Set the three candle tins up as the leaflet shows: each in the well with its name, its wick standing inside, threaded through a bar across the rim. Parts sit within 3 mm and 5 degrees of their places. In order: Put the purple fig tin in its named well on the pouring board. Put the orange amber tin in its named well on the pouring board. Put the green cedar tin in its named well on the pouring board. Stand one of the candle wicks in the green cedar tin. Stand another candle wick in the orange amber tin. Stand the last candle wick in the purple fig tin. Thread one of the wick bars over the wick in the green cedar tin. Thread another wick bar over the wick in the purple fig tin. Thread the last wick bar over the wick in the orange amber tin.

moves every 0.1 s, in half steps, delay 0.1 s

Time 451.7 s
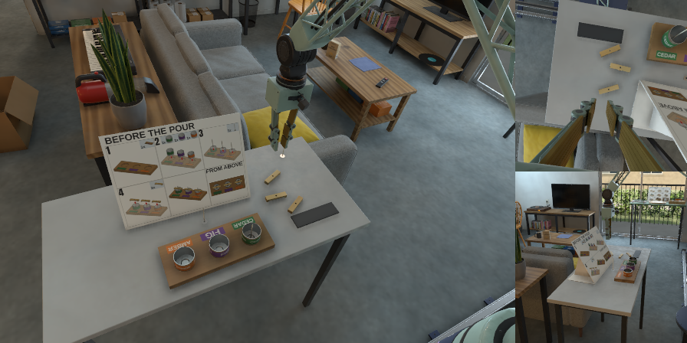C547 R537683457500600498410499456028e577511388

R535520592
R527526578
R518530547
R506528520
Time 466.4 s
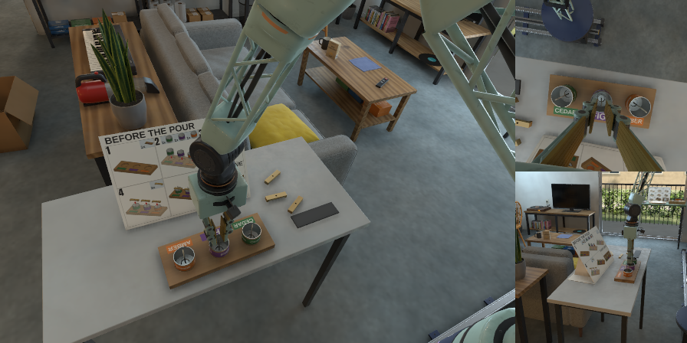C547 R490696365500600500410500456020e536506339

R500494500
R500484500
R503462501500498500500
R504436503500496500500
R517424511500492500540
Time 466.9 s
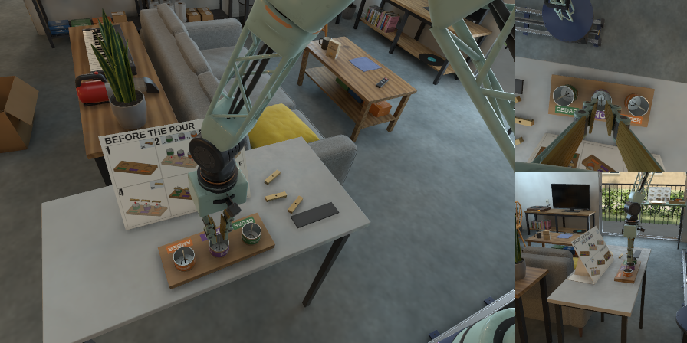C547 R490693366500600500410500456020e538503338

R536430526499488498540
R557456545499484498540
R574484559499484498540
R581508564499484498540
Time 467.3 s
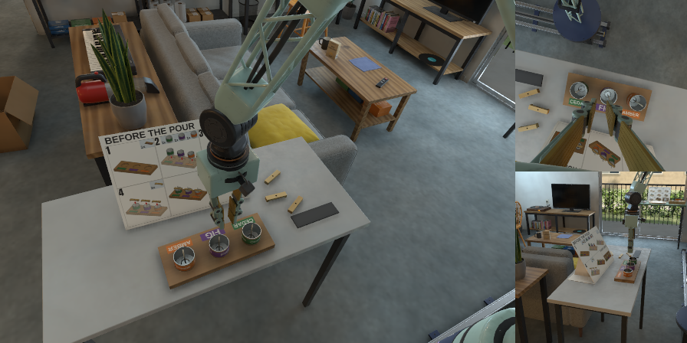C547 R497679371499600501414500448032e549493338

R584524565499484498540
R583530563501484497530
R583532563501484497500
R581532564501484497500
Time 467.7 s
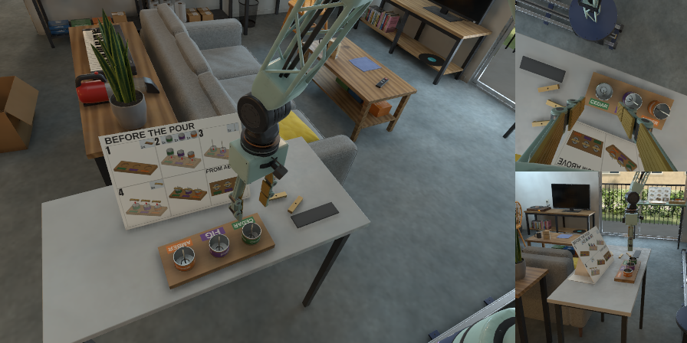C547 R516683385499600499422499437090e559494353

R583532563503482496500
R583532563504482498500
R582532561504484498500
R582536561502484499500
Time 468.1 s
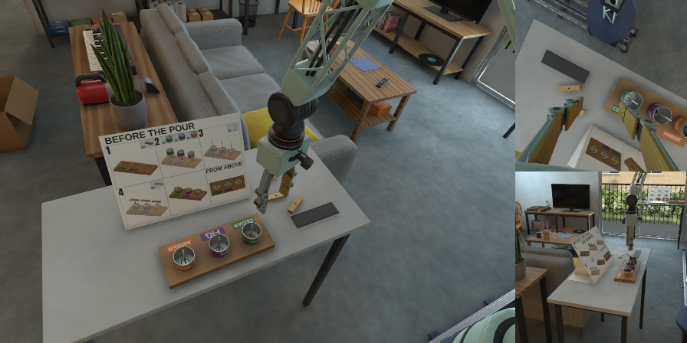C547 R531689397499600499430499429090e565496363

R579540560501484497500
R572546555503484496500
R556556543504486498500
R536552526504490498500
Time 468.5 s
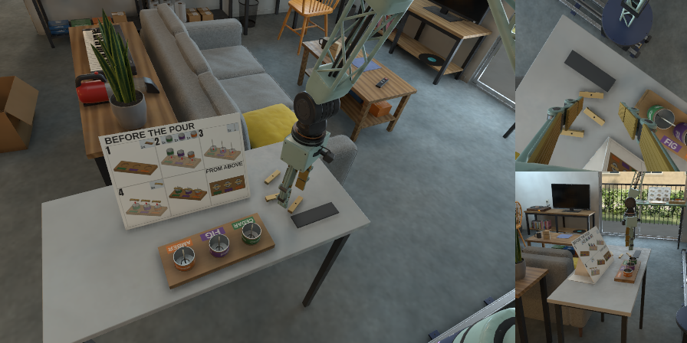C547 R548697410499600498439498421090e573502377

R518542513
R504524503504498498500
R499510498
hold
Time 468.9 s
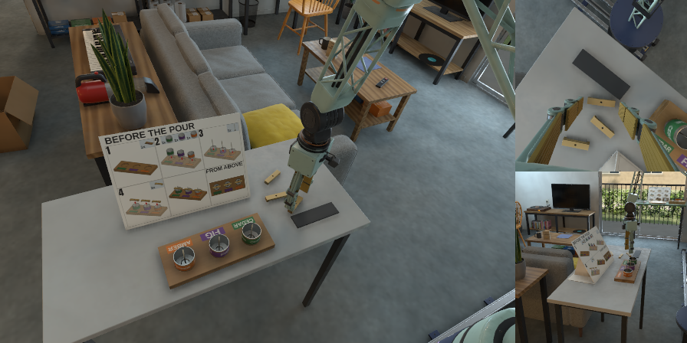C547 R552706413499600499443499418090e573509384

R500500500
hold
hold
hold
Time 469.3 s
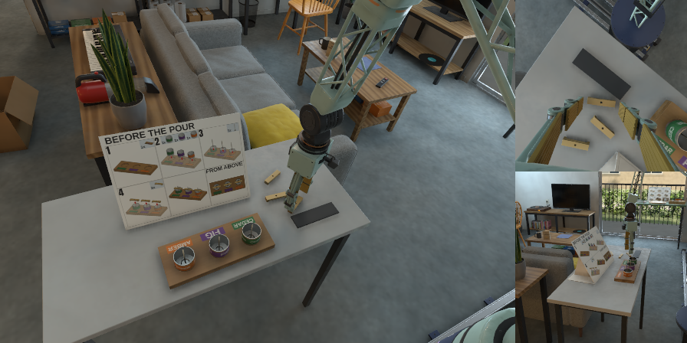C547 R552706413500600500443500418090e573509383

R500512500
R502524499
R502530499
R502526499
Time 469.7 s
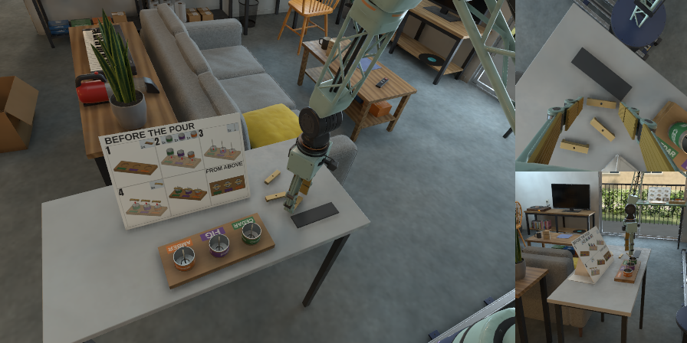C547 R553710413500600500443500418090e571512385

R500516500
R501508502
R500502500
R500500500500500500460
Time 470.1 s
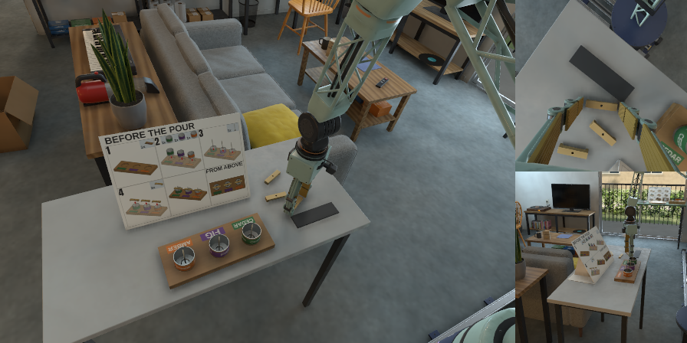C547 R553713413500600500443500418090e571514387

R500500500500500500460
R500500500500500500460
hold
R500500500500500500460
R500500500500500500490
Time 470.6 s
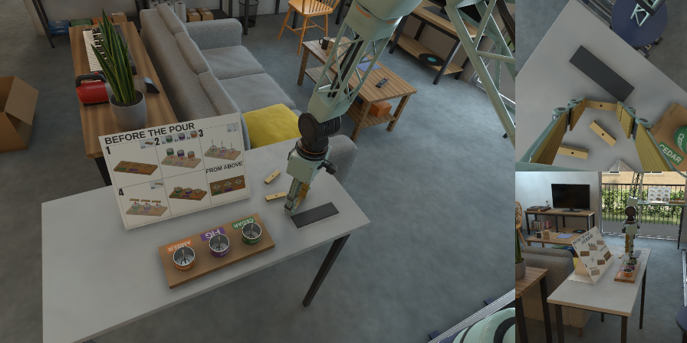C547 R553713413500600500443500418077e571514387

R500498500500500500490
R500488500500500500490
R498472496500502500500
R482454482500508500500
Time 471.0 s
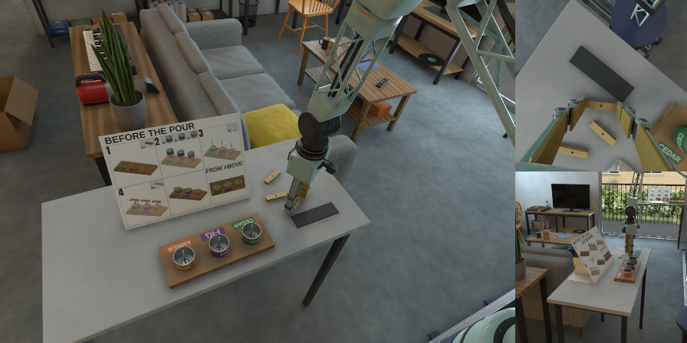C547 R553711413500600500443500418077e572512385

R464442465499516498500
R443438447499522498500
R433442438499526498500
R428446432498526501500
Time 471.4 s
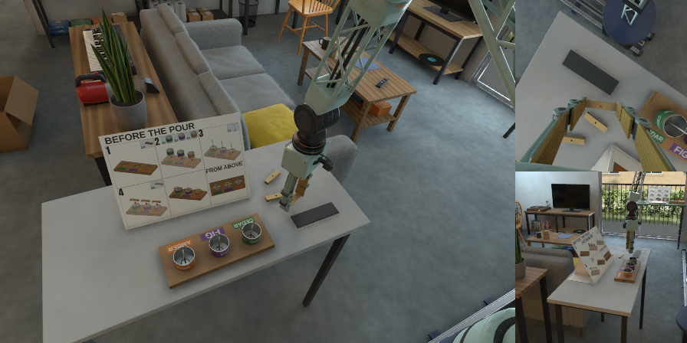C547 R544699405500600501433501426077e567502372

R427450430498526501500
R427450430496526502500
R427452430496526502500
R427454430496526500500
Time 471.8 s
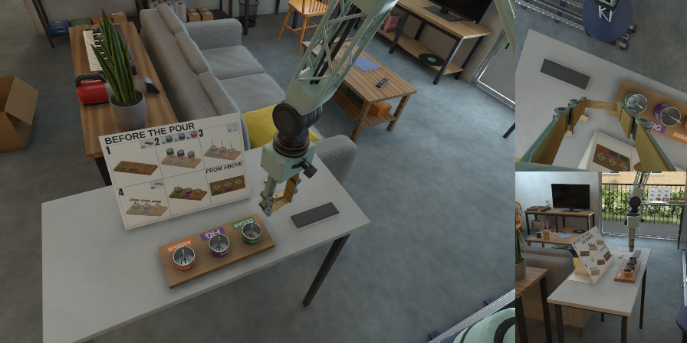C547 R529688390500600502419501441077e561494355

R428460432496524502500
R442478445496520502500
R459498461496514502500
R476516481496508502500
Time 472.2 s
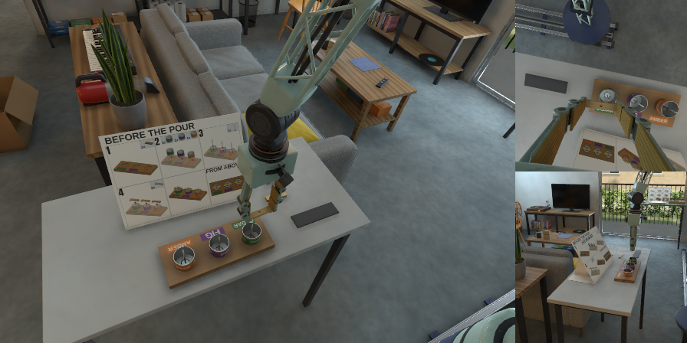C547 R516681377501600502411502454077e555491344

R490524494
R500520500
hold
hold
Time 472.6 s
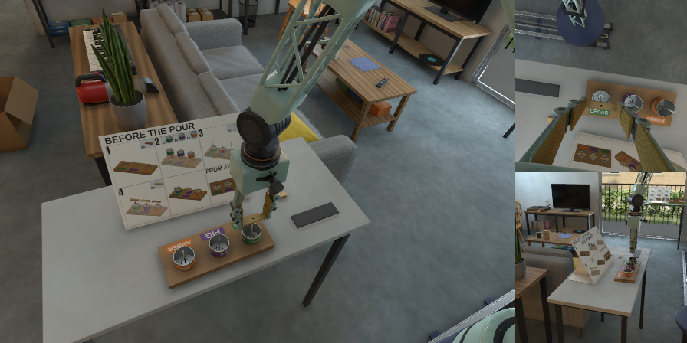C547 R514685376501600500410501457077e553494346

hold
hold
R498510501
R498518501
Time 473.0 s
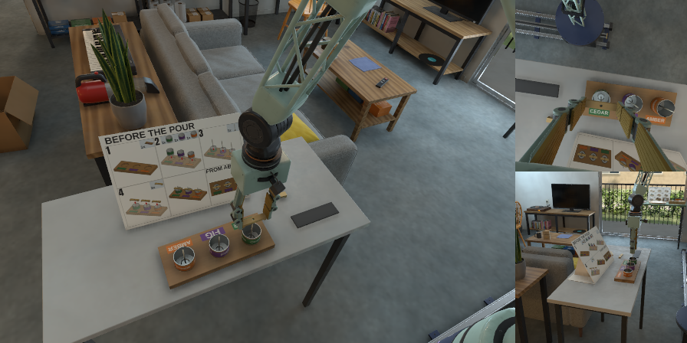C547 R514685376500600500410500456077e553494346

R498526501
R500528500
R500530500
R500530500
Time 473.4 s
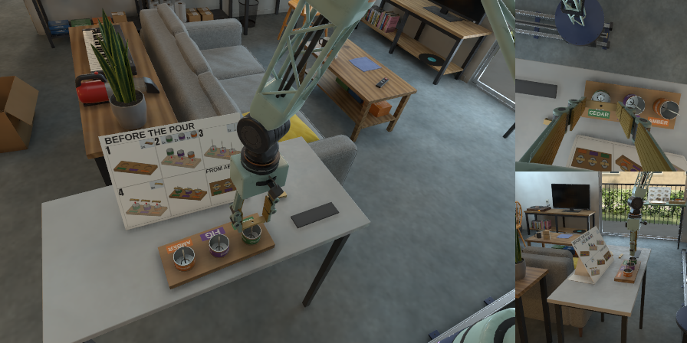C547 R513691376500600500410500456077e550498349

R502528499
R500530500
R500526500
R500520500
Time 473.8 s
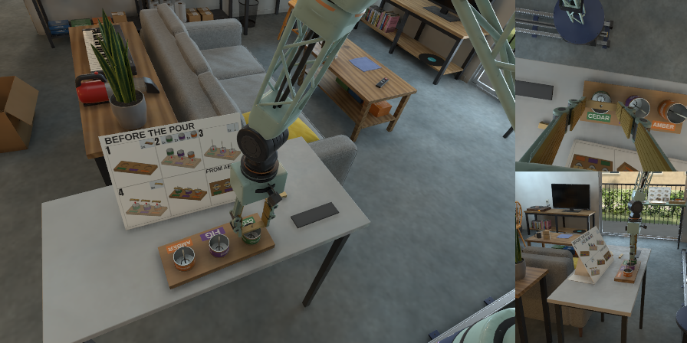C547 R513697376500600500410500456077e547503351

hold
hold
R500502500
hold
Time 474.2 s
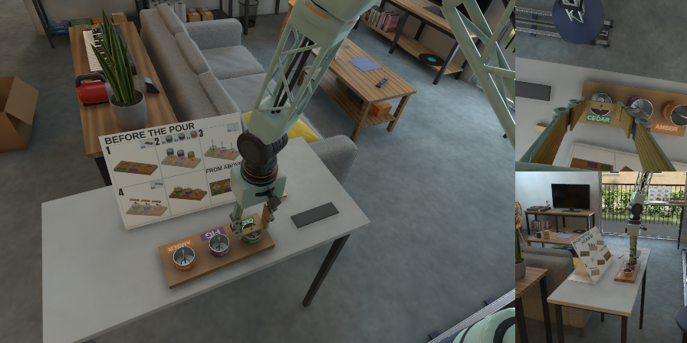C547 R514699376500600500410500456077e546503351

hold
hold
R500500500500500500511
hold
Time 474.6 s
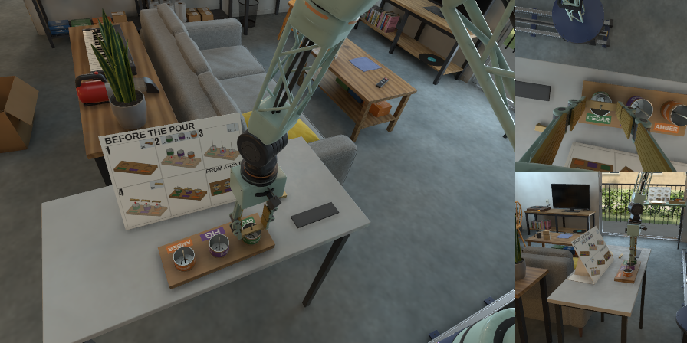C547 R513699376500600500410500456077e546503351

hold
hold
hold
hold
R500494500
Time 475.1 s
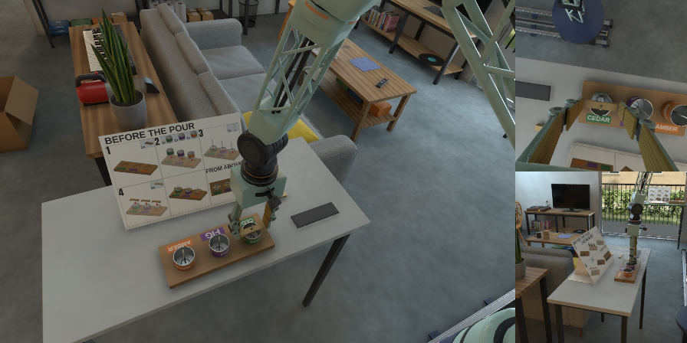C547 R513699376500600500410500456088e546503351

R500484500
R502466504
R505450509
R513450529500502500510
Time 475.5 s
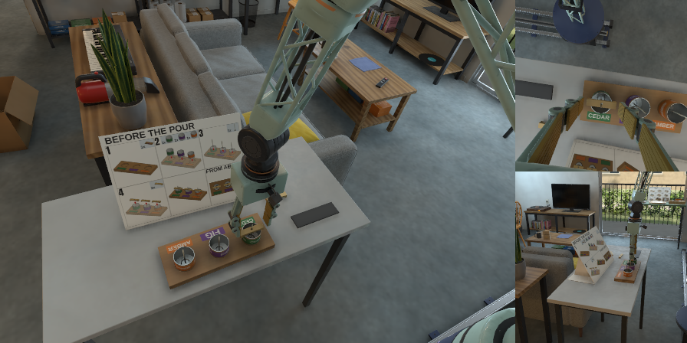C547 R514692377500600500410500456088e550499349

R524470555500504500500
R534498582499504498500
R539518592499506498500
R539528597500506500500
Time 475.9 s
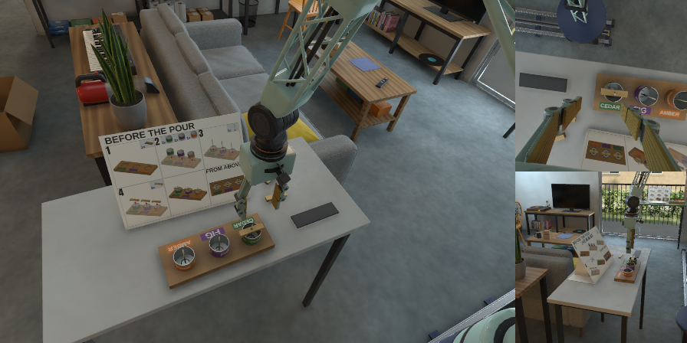C547 R520690392500600500409500459098e557498358

R543534595500506500500
R544536597502504499500
R544536597504506500500
R544536581
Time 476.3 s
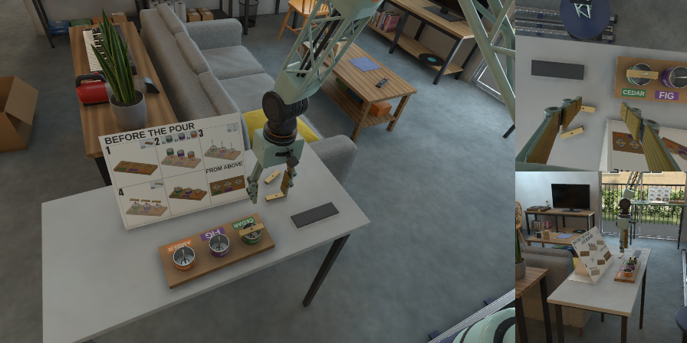C547 R528696409500600498408499462098e562504370

R541538562504504500500
R528540537
R513534516504502498500
R504524503
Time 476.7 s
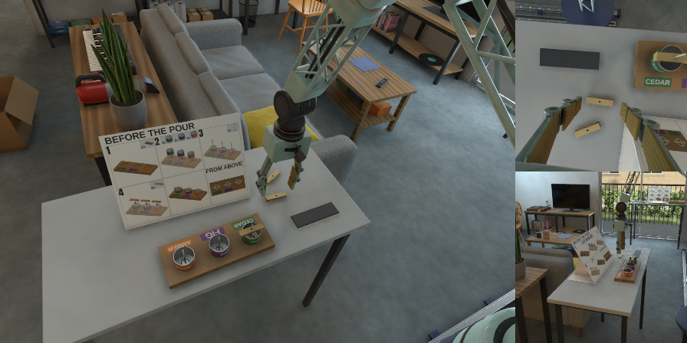C547 R535705420500600498406499465098e566513382

R500512500
hold
hold
hold
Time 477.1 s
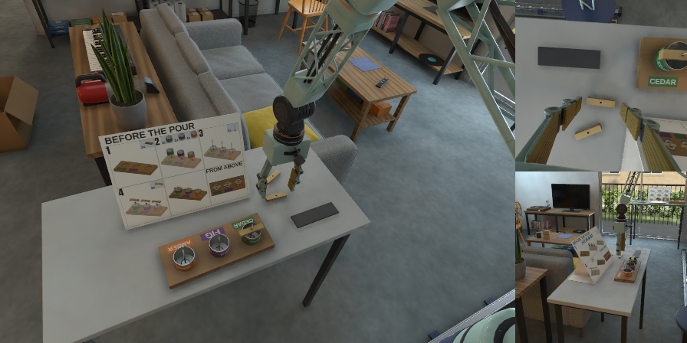C547 R535706421500600500406500465098e565514382

R502514499
R502526499
R502534499
R502528499
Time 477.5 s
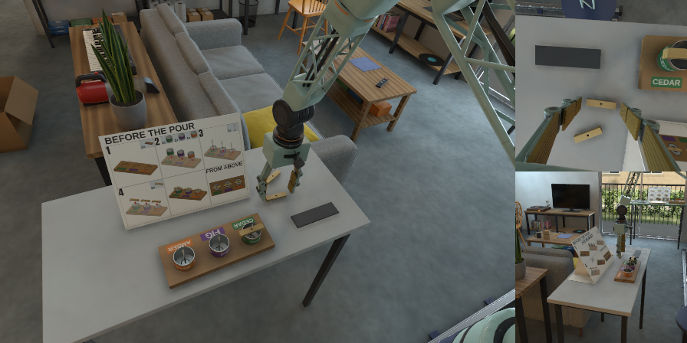C547 R536711420500600500406500465098e563518384

R500518500
R500508500
R500502500
R500500500501500502460
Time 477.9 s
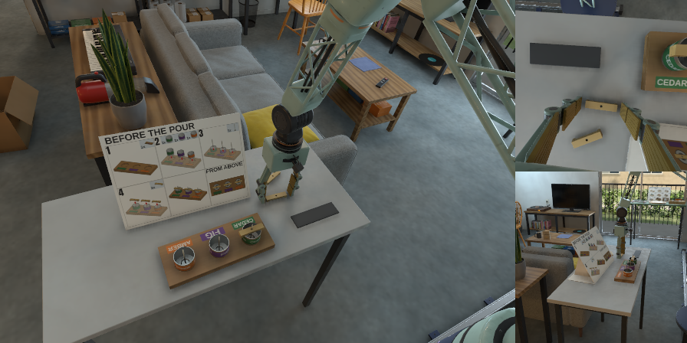C547 R536713420500600500406500465098e563519385

R500502500501500502460
R500500500500500500460
R500500500500500500460
R500500500500500500460
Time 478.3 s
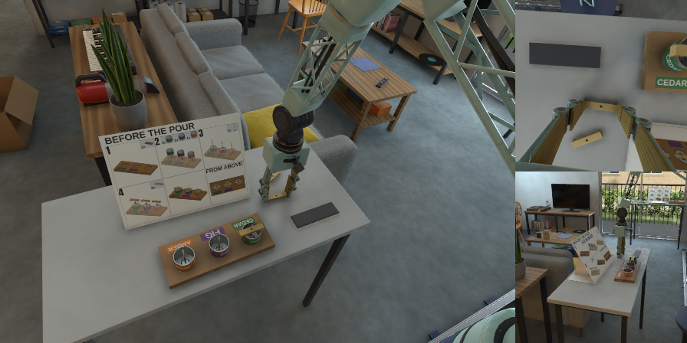C547 R536713420500600500406500465077e563519385

R502500499500500500490
R500498500500500500490
R500488500500500500490
R496476497
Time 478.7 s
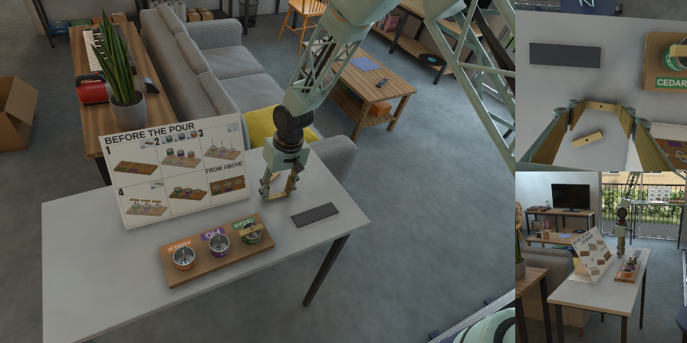C547 R536713420500600500406500465077e563519385

R486460482
R472450467499498498500
R456448446499496498500
R444454432499496498500
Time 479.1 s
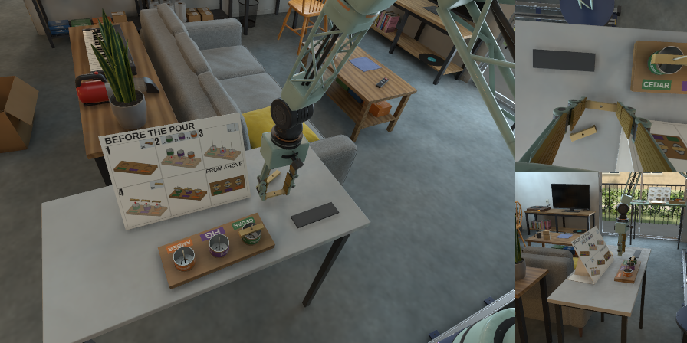C547 R532704416500600501407500464077e563513380

R439458423
R437460422498496501500
R437464422
R437464422496496500500
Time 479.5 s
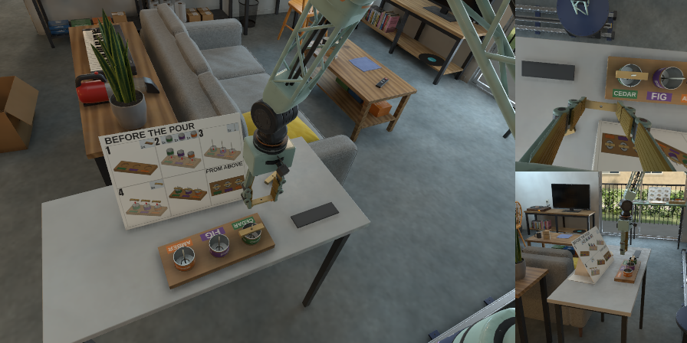C547 R517695398500600502408501461077e554504362

R437464422496496500500
R437464422
R437464422496496502500
R437464422
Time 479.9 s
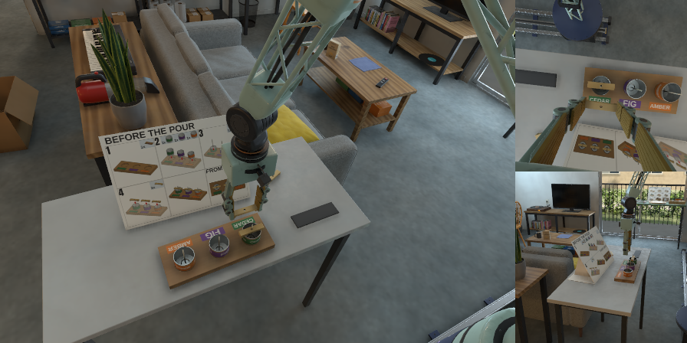C547 R506688384501600501408501460077e550500351

R438470424498496501500
R442476429
R451492442496496502500
R466508461
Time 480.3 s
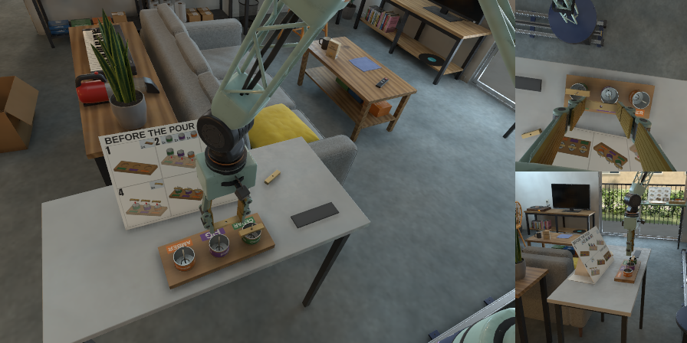C547 R492682367501600502410501457077e544496335

R484522482
R496524493
R500516500
hold
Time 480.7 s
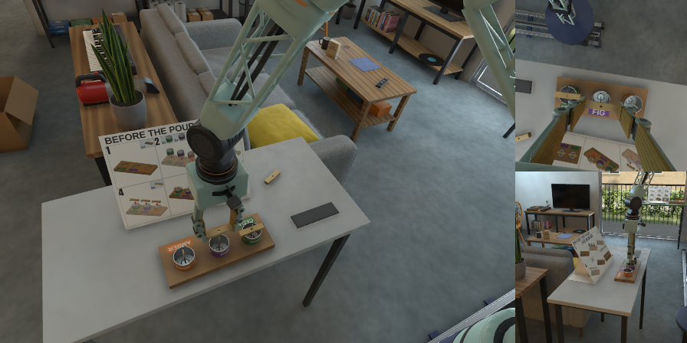C547 R490686364500600500410500456077e541498335

hold
hold
hold
R500510500
R500518500
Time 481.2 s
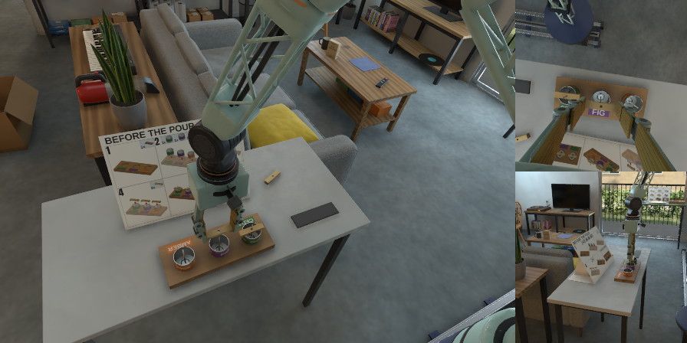C547 R490686364500600500410500456077e541499336

R500526500
R502528499
R500530500
R500530500
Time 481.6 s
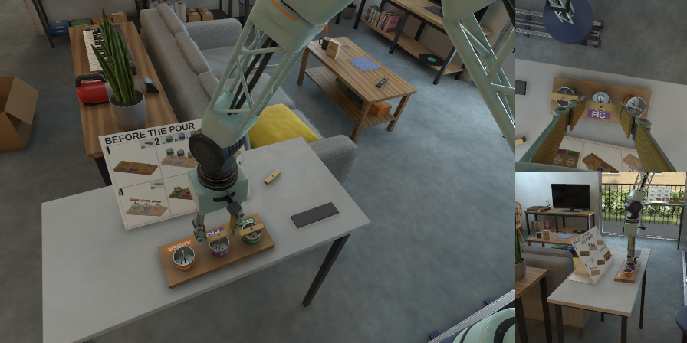C547 R490692364500600500410500456077e538503338

R500530500
R500528500
R500524500
R500520500
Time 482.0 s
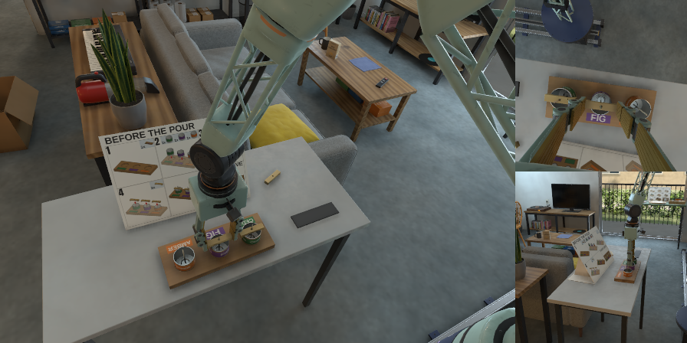C547 R490698364500600500410500456077e535506339

R500512500
hold
hold
R500502500500500500513
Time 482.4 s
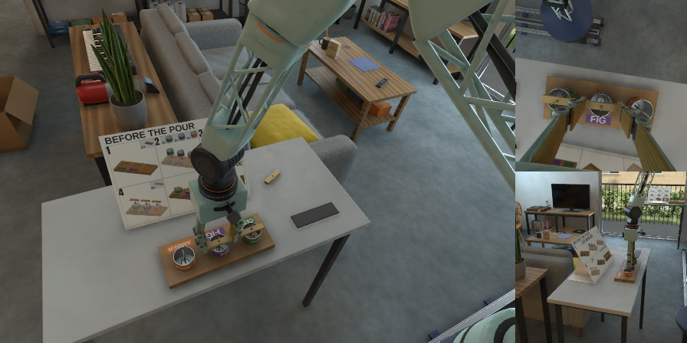C547 R490700364500600500410500456077e534508340

hold
hold
hold
R500496500
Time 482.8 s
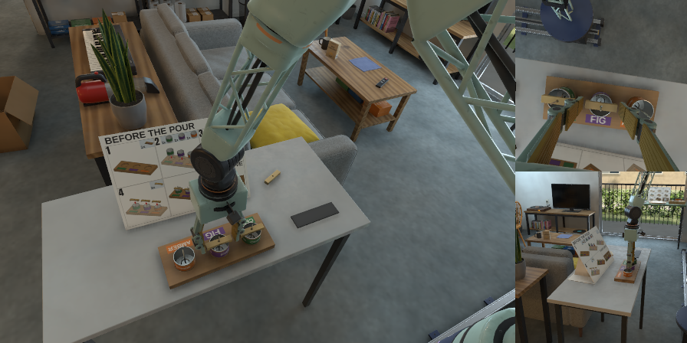C547 R490700364500600500410500456090e534508340

R500486500
R501472502
R504452507
R509438518500496500508
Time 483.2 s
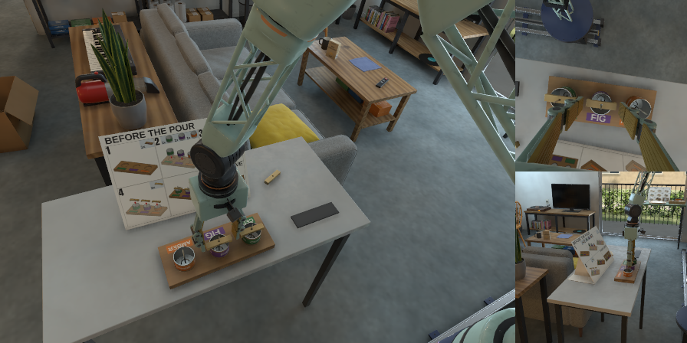C547 R490696364500600500410500456090e535506339

R525446543500492500500
R542470571499488498500
R554494594499488498500
R556506599499486498500
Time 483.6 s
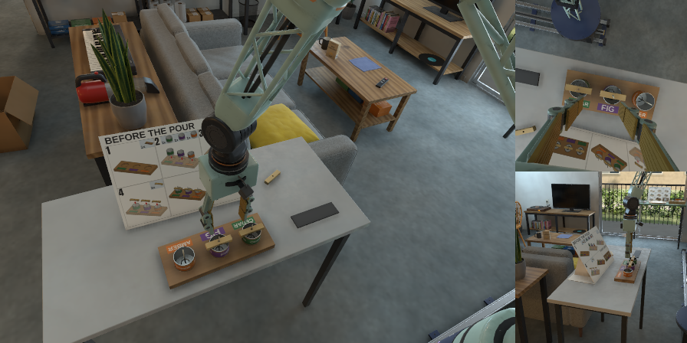C547 R496687375499600500413500450090e544499342

R558512598502486499500
R556516599502486499500
R556516599502486499500
R555516600504486498500
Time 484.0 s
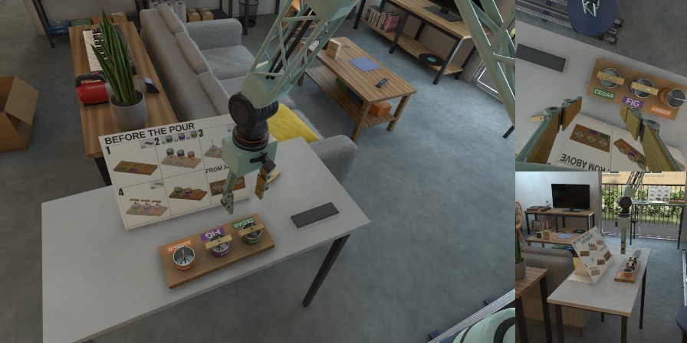C547 R510690399499600499420499440098e554503360

R556518599504488498500
R556518599504488498500
R555518600504486498500
R553516601504486500500
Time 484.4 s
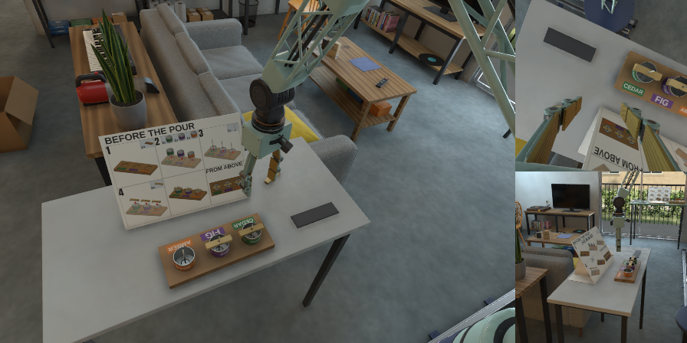C547 R520693417500600498425499434098e560506371

R550518600504486500500
R546522600504486500500
R536538585504488498500
R526552563504490498500
